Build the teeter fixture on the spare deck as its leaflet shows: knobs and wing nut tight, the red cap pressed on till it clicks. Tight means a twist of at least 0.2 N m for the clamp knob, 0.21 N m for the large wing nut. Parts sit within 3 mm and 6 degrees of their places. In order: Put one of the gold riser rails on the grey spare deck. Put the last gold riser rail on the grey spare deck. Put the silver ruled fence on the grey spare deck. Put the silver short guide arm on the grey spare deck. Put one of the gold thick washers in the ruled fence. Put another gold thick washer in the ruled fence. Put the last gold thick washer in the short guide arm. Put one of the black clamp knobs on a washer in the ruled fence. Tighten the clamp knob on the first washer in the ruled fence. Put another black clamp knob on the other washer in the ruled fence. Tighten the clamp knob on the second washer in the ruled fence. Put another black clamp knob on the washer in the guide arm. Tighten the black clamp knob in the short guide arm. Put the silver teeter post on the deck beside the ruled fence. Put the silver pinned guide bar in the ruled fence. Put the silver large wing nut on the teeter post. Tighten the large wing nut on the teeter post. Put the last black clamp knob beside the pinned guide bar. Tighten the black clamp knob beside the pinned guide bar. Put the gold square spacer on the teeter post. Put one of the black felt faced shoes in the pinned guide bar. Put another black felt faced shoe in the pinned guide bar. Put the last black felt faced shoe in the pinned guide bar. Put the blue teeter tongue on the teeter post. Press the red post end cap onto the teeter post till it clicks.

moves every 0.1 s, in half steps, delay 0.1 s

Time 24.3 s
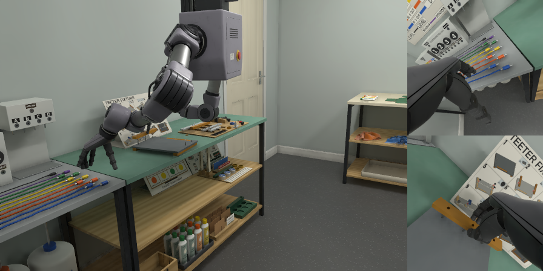C515 R410615709499600501409499541018t516530624i522563625m505563624r488543556l472540550e502580660 L401603537500600500594500465096t515512623i526395624m505394625r484394622l460398603e479529471

R500512500
R500510500
R500510500
R500512500
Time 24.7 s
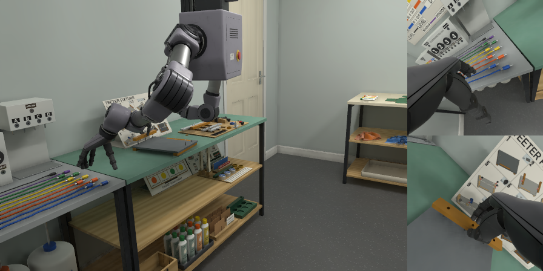C515 R410617709499600500409499541018t516530624i522563625m505563624r488543556l472540550e503580660 L401603536500600500594500465096t515512623i526395624m505394625r484394622l460398603e479529471

R500510500
R500510500
R500510500
R500510500
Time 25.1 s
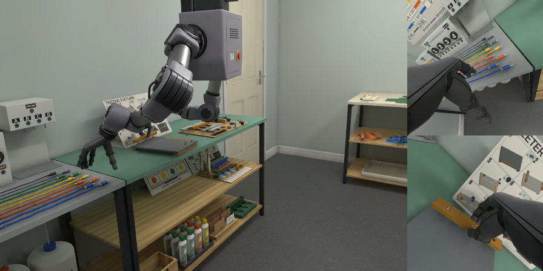C515 R411620709499600500409499541018t516530624i522563625m505563624r488543556l472540550e503580660 L402603536500600500594500465096t515512623i526395624m505394625r484394622l460398603e479529471

R499510502
R499510502
R500510500
R500510500
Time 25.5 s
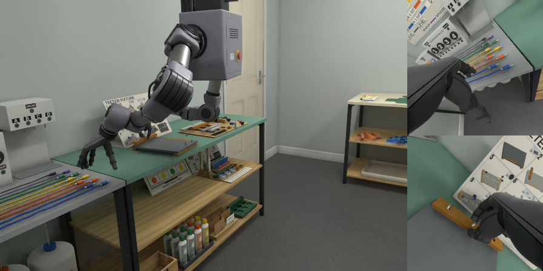C515 R411622709499600500409499541018t516530624i522563625m505563624r488543556l472540550e503580660 L402603536500600500594500465096t515512623i526395624m505394625r484394622l460398603e479529471

R500510500
R499506502
R500504500
R500498500
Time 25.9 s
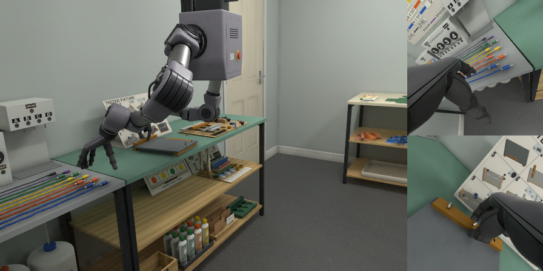C515 R411624709499600500409499541018t516530624i522563625m505563624r488543556l472540550e504580660 L402603536500600500594500465096t515512623i526395624m505394625r484394622l460398603e479529471

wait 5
Rt502526490m500488495
R500500500t501513496i500494498m500494498
Rt500499500i500501500m500499500
Rm500501500
Ri500501500
Rt500500499m500501500
Rt500499500i500501500m500501500
Rt500495500i500505500m500505500r500500501l500500501
Rt500495500i501506500m500506500r500499505l500499504
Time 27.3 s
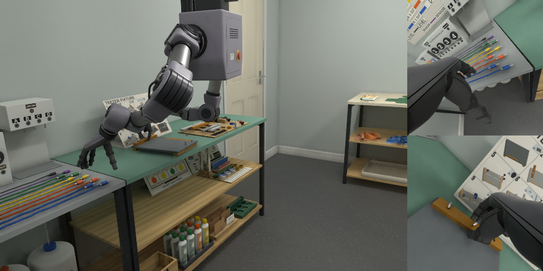C515 R410624709499600500409499541023t516527624i522565625m505565625r488543556l472540550e503580660 L401603536500600500594500465096t515512623i526395624m505394625r484394622l460398603e479529471

Rt500497500i500504500m500504500r500497506l500499505
Ri500501500r500497507
R500492500r500499505l500499504
R500478500r500500504l500499504
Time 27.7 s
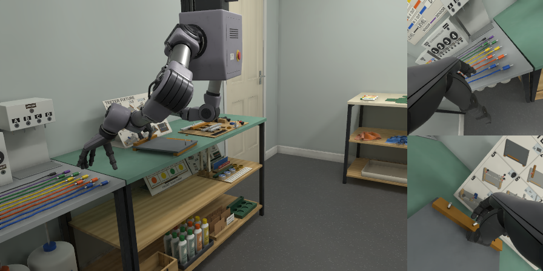C515 R411624709499600500409499541032t515523624i523570625m505570625r489540562l473539555e503580660 L401603536500600500594500465096t515512623i526395624m505394625r484394622l460398603e479529471

R499462502
R500450500l500499502
R500458500
hold
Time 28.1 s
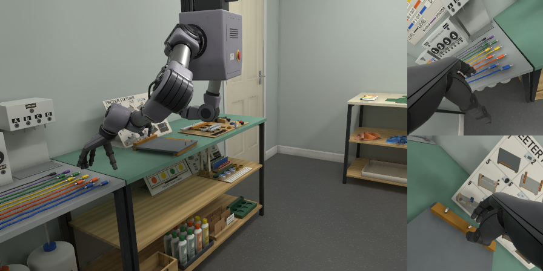C515 R411617709499600500409499541032t516523624i523570625m505570625r489540566l473538559e503580660 L401603536500600500594500465096t515512623i526395624m505394625r484394622l460398603e479529471

hold
hold
R500500500
R506498507t499502500i500499500m500499500
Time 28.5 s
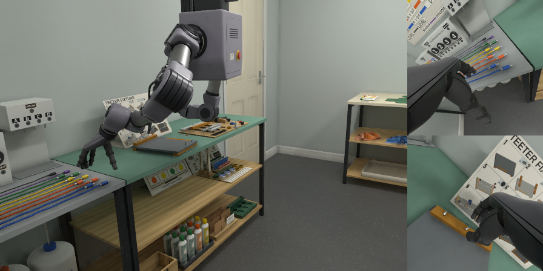C515 R411614709499600500409499541032t516523624i523570625m505570625r489540566l473537559e502580660 L401603536500600500594500465096t515512623i526395624m505394625r484394622l460398603e479529471

R528488532500502500500t500504499
R552482560500504500500t500509498i500497499m500497499r500500498l500500498
R567482577500504500500t500501500i500499500m500500501r500500501l500500501
R573486582500506500500t500503500i500498500m500499500r500500499l500500499
